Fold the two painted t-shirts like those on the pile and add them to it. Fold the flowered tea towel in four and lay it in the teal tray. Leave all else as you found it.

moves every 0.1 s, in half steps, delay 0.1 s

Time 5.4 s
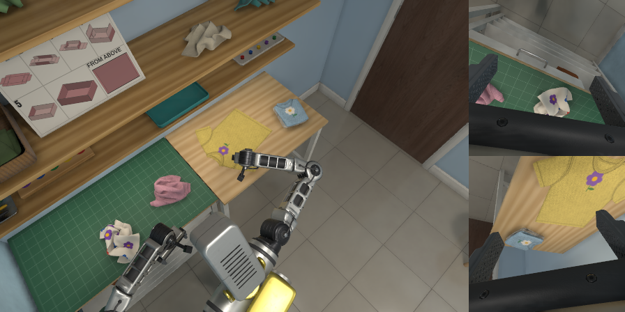C560 R509801421506588547401500513110e572780393 L434796317500600500442500418110e401751254

R458516469491504503492 L495520491500472500492
R451518464491506503500 L494526489500466500500
R451518466491506503496e463460514 L494526489500466500496
R453518466491506503500e464456512 L496524489500468500500
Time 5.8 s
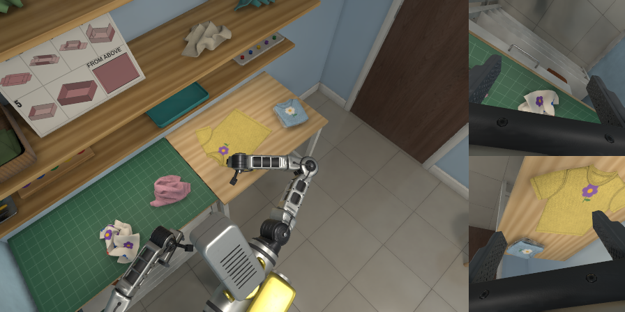C560 R500804415506591542401499516098e567775396 L433800315500600500459500409098e400752252

R453516464491506503496 L496524487500468500496
R453520464489504502500 L494524489500466500500
R451518466489504502496 L494524489500466500496
R451518466489504504500 L496524489500468500500
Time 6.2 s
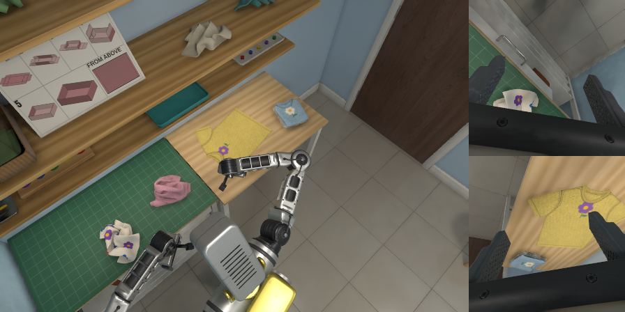C560 R490808407507593535402499521090e558767398 L432805313500600500484500401090e399753249

R451518464491504505496 L496524489500468500496
R453518464491506503500 L494524489500468500500e498500486
R453518466491506503497 L494524489500468500496
R453518466491506503500 L496524489500466500500
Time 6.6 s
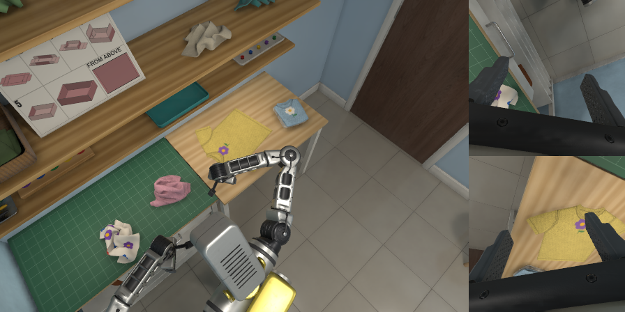C560 R481812400506595530403499524086e548761400 L431810311500600500505500400086e398754247

R453516466491504505496 L496524489500466500497
R451516464491504505500e452482498 L496524489500468500500
R453518464489506502496 L496524489500468500496
R453518466491506503500 L494526489500468500500
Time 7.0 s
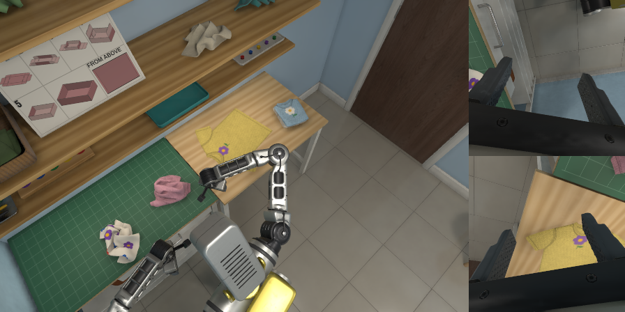C560 R469816391505597522404498529075e536758401 L430816308500600500533500406075e398756244

R453518466491504503496 L494524489500468500496
R451516466491504505500 L496524489500468500500
R451518466489506504496 L496524489500468500496e498502489
R453518466489506502500 L494524489500466500500e500500490
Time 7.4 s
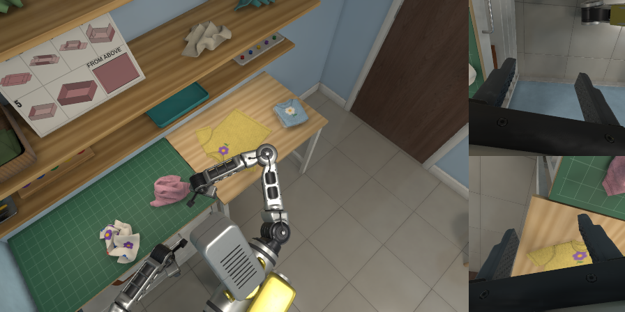C560 R460820385504599516405498532071e525756400 L429821306500600500553500415071e397758242

R453518464491504503496 L495524491502466500496
R453516464491504503500 L496524489500468500500
R451516466491506503496 L496524489500468500496
R451518466491506505500e454502486 L494524489500468500500
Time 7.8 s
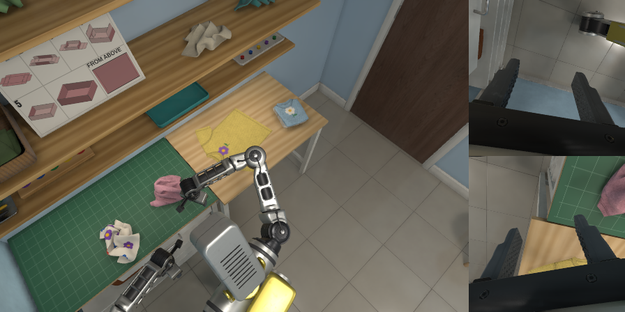C560 R448824376503600508407500537059e514757398 L428827303500600500574500433059e397758240

R453518466491506505496 L494524489500468500496
R453516464491506503500 L496524489500466500500
R455516466491504503500 L495524491500468500500
R471510479 L497514493500482500500
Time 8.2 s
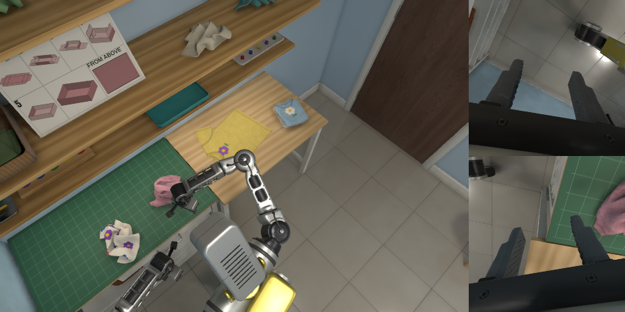C560 R437828368501600502409500541055e504759395 L427832301500600500589500454055e396761238

hold
hold
L500500500500500500500
hold
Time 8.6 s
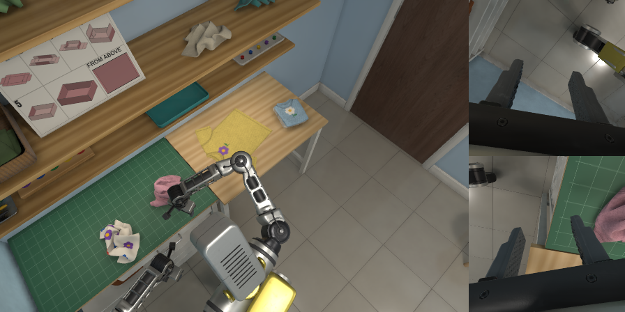C560 R435828367500600500409500541055e500760394 L426833301500600500591500458055e396761238

B500500497
B500500491
B500500485
B500500479
B500500473
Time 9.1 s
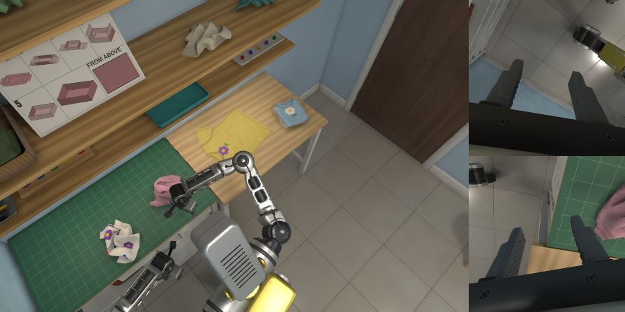C560 R437828369500600500410500543055e503760394 L427833303500600500590500456055e395762240

R502500502 L502500502 B500500466
R502500502500502500500 B500500461
B500500455
B500500450
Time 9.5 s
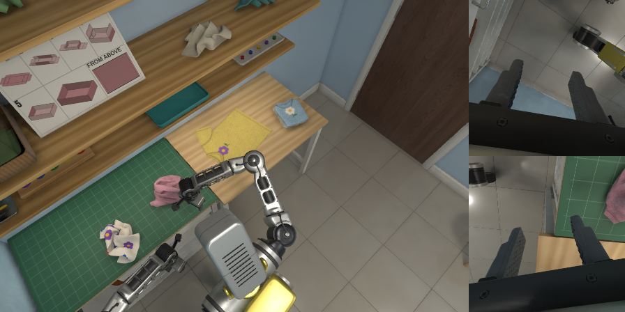C560 R447828376500600500415500552055e515760395 L430834311500600500585500448055e392762252

B500500445
B500500441
B500500436
B500500432
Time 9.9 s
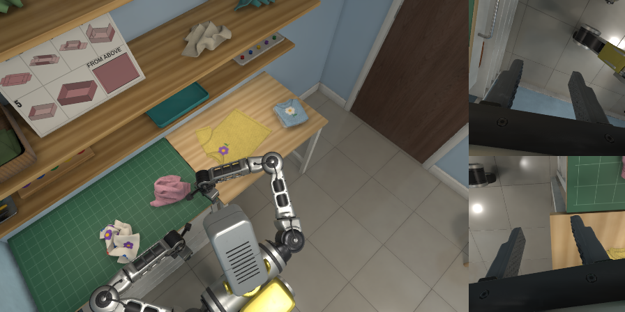C560 R464828385500600500425500566055e534760392 L436834324500600500575500434055e389762272

R502500500 B500500429
B500500426
B500500423
B500500420
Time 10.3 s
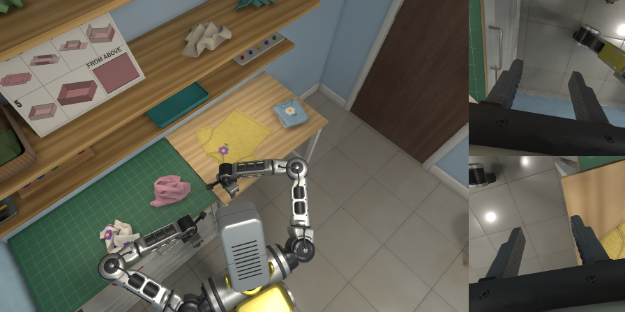C560 R488828392500600500441500580055e558760384 L448834338500600500560500420055e391762298

B500500418
B500500417
B500500416
B500500415
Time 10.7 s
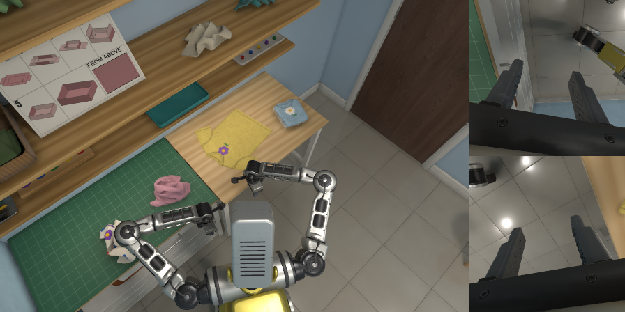C560 R517828394500600500462500593055e583760369 L465834352500600500538500408055e399762327

B500500415
B500500415
B500500416
B500500418
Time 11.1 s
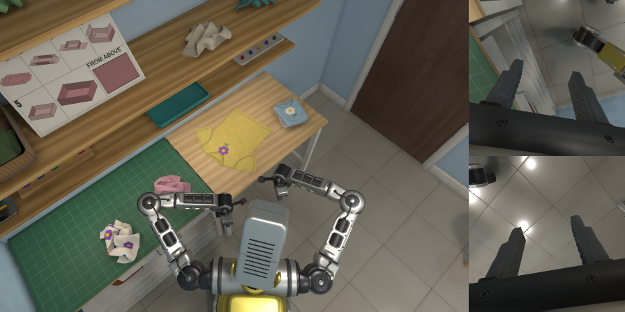C560 R546828388500600500487500599055e604760347 L485834361500600500513500401055e416762354

B500500420
B500500422
B500500424
B500500428
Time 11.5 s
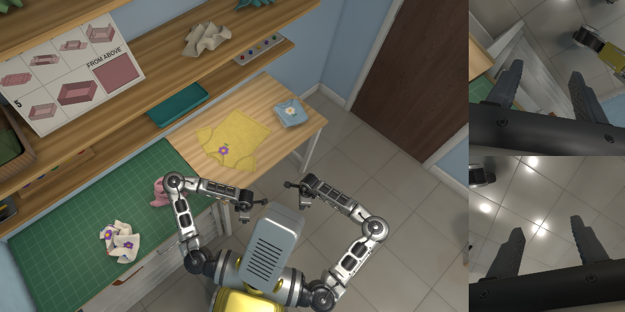C560 R572828376500600500512500599055e618760322 L506834364500600500488500401055e437762374

B500500431
B500500435
B500500439
B500500444
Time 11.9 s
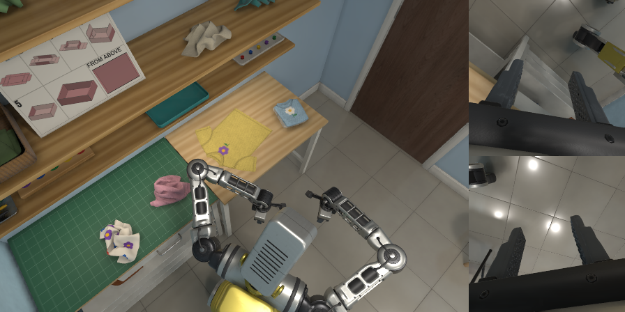C560 R590828363500600500530500595055e625760298 L523834363500600500470500405055e459762387

B500500449
B500500454
B500500459
R498500502 B500500465
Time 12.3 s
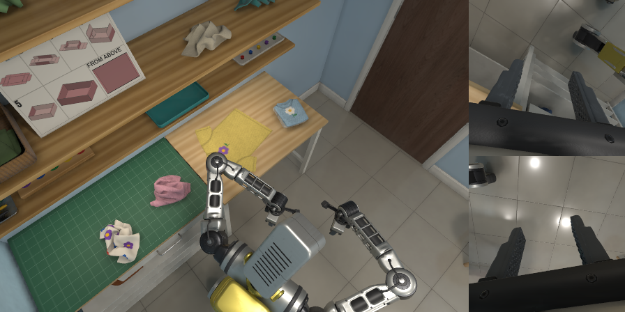C560 R603828348500600500546500589055e627760280 L537834360500600500455500411055e477762394

B500500471
B500500477
B500500483
R500500502 L498500502 B500500489
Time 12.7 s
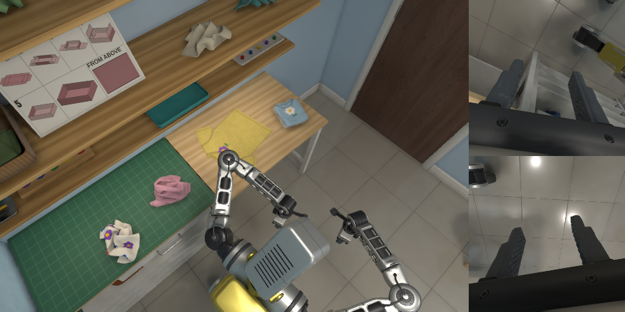C560 R609828338500600500555500583055e627760269 L545834357500600500445500416055e488762397

hold
B504500499
B511500500
R502502500 B521500500
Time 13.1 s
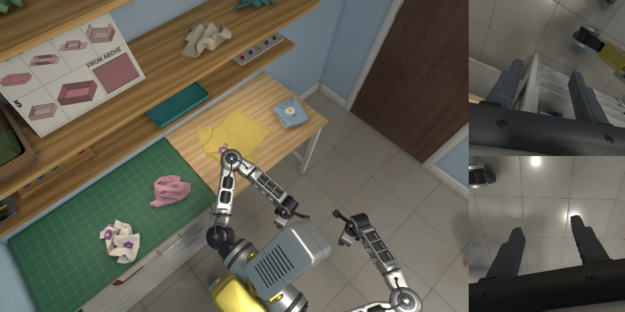C560 R611828336500600500557500582055e627760268 L547833356500600500444500417055e490762398

B530500500
B538500500
B545500500
B552500500
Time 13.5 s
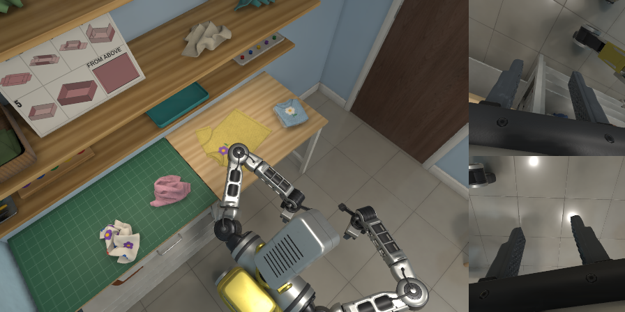C560 R619828345500600500557500582055e635760276 L556833365500600500444500417055e499762406

B558500500
B562500500
B565500499
B568500499
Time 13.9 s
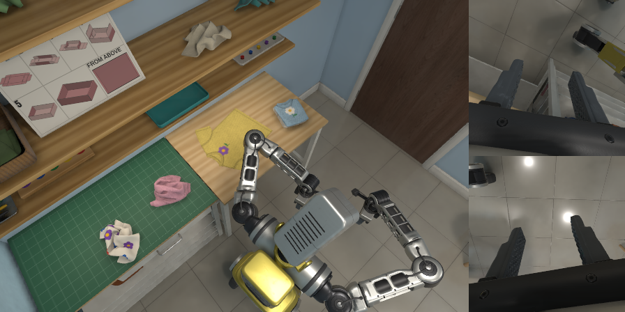C560 R637828362500600500557500582055e653760293 L573833382500600500444500417055e516762423

B569500500
B570500500
B569500500
B566500500
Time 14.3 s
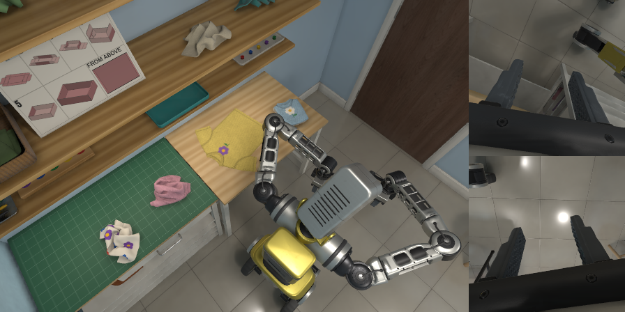C560 R659829383500600500557500582055e674760314 L595834404500600500443500418055e538762445

B562500500
B558500500
B553500500
B547500499
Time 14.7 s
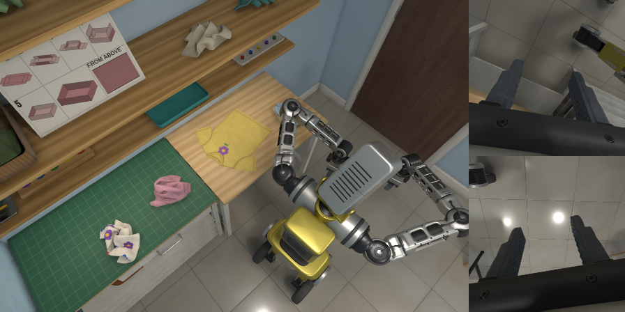C560 R676829401500600500557500582055e694760334 L612834421500600500443500418055e558762464

B540500499
B532500500
B523500500
B514500500
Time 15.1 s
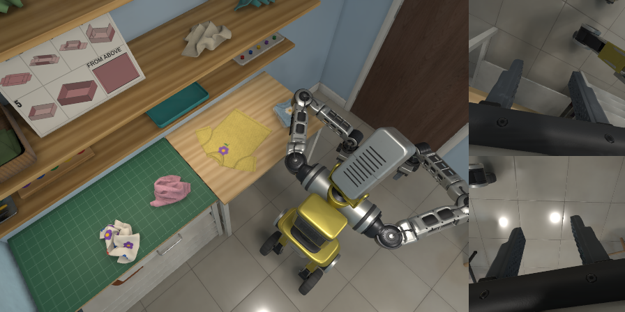C560 R692829415500600500557500582055e707760346 L628834436500600500443500418055e571762477

hold
B502500504
B502500510
B504500517
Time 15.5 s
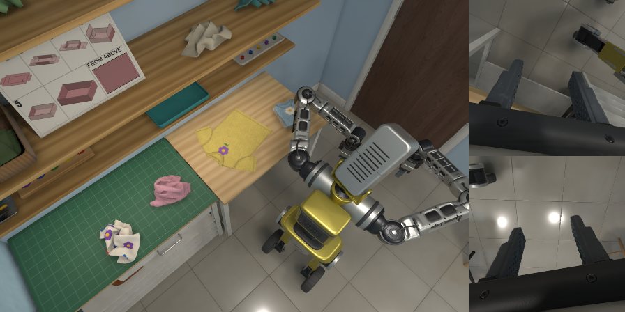C560 R694829418500600500557500582055e710760349 L630834438500600500443500418055e573762479

B507500524
R498500502 B509500531
R500500502500498500500 B510500538
R500500502 B512500544
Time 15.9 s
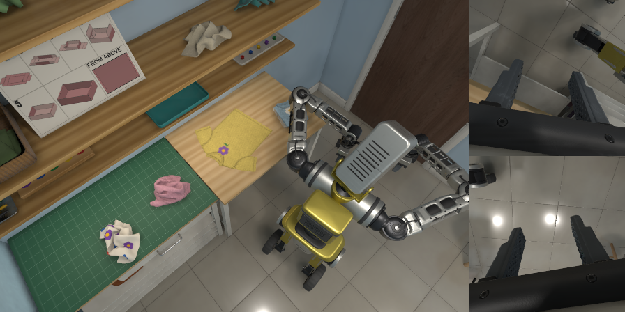C560 R691828427500600500551500586055e712760359 L626833442500600500449500414055e566762479

B513501550
B514501555
B516501560
R498500500 L498500500 B517501565
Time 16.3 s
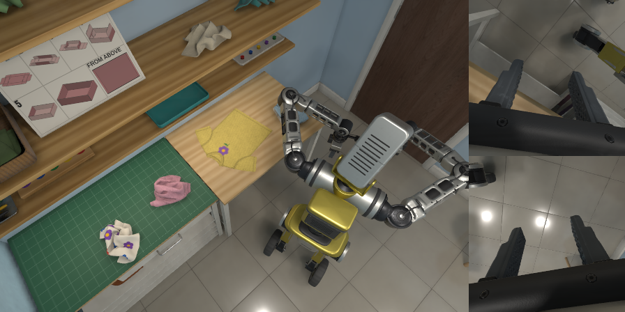C560 R684828445500600500537500593055e714760381 L617834451500600500463500407055e553762478

B518501570
B519501574
B520501576
B521502579
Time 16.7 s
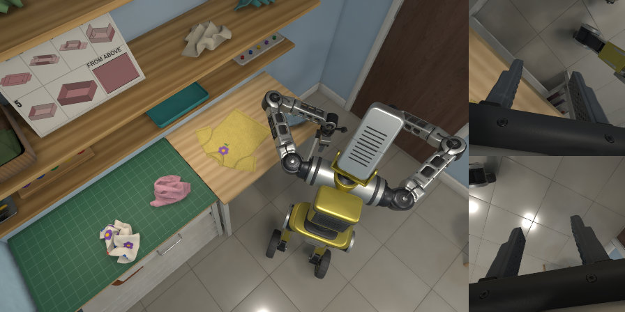C560 R671828465500600500519500598055e712760412 L604834459500600500480500402055e534762473

B521502581
R498500502 B521502583
B521502583
B522501584
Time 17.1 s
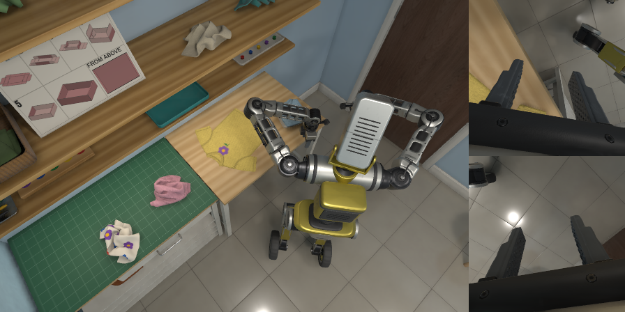C560 R645829491500600500492500600055e701760447 L583834466500600500508500400055e513762462

B522501583
B521502582
B521502581
B520501579
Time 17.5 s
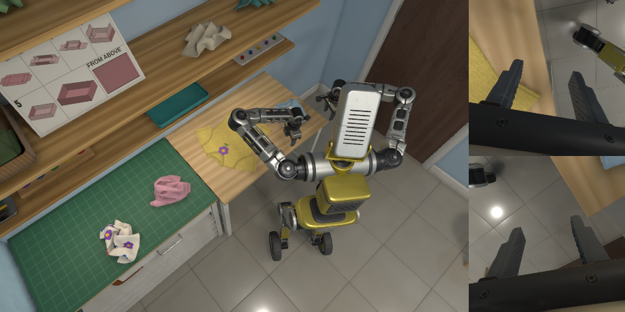C560 R617829507500600500467500594055e681760479 L563834468500600500532500405055e496762447

B520501576
B519501572
B518501569
B516501565
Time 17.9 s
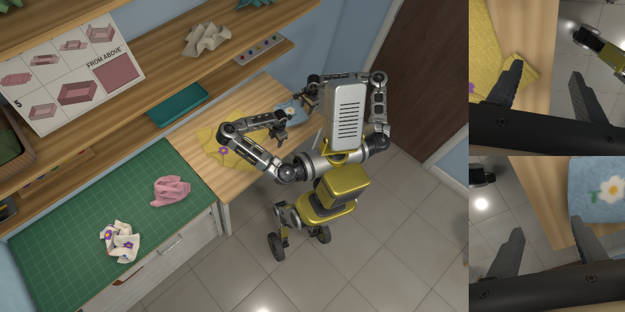C560 R587829515500600500446500584055e657760503 L544834465500600500553500415055e484762429

B515501560
R502500500 B514501554
R502500500 B513501548
B511501542
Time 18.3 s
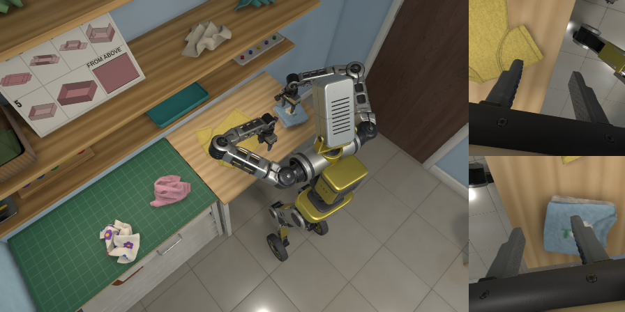C560 R563829517500600500431500573055e634760517 L530834459500600500568500427055e478762412

B509500536
B508500530
R502500500 B506500523
L500500502 B504500516
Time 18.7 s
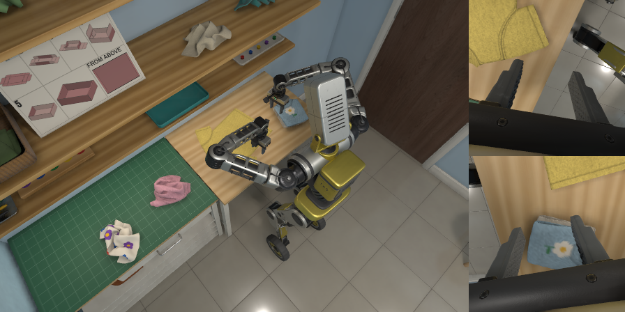C560 R549829516500600500424500565055e619760524 L522834454500600500576500435055e475762402

R502500500 B502500508
hold
L502500500
hold
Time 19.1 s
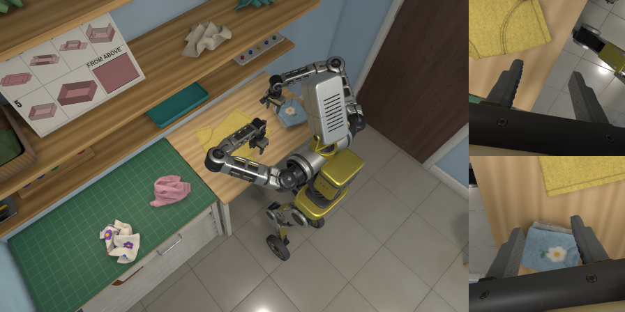C560 R545829515500600500422500562055e615760526 L520833453500600500578500437055e475762399

hold
hold
R500532502 L500530502
R500564502500500500497 L499558504500500500497
